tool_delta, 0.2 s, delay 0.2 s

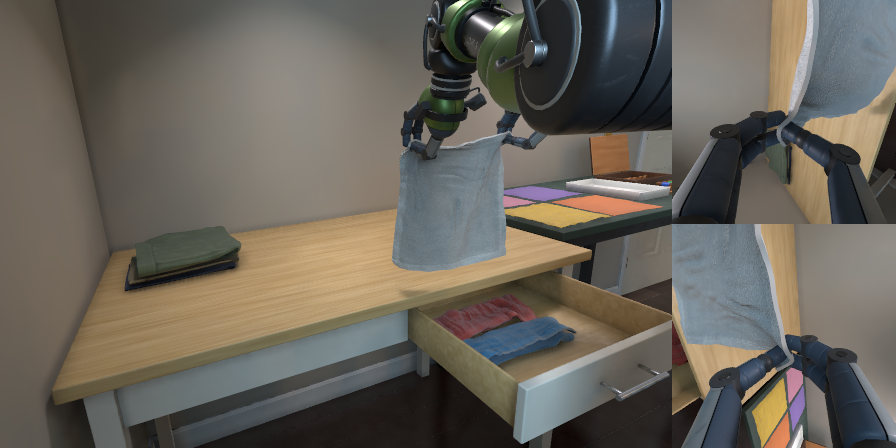R 362 46 821, -44 52 73, -20 -85 49, 0, tips 0 -5 142, 12 6 144, -12 7 145. L 147 47 734, -22 52 82, 20 85 -49, 0, tips 0 5 141, 12 -7 144, -12 -7 144. Base. Camera 1184, -1 26 97, 100 5 0

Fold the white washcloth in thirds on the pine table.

R500500501500500500500t500518489i500486493m500484492 L500500500t500483491i500514493m500514493 B500500500
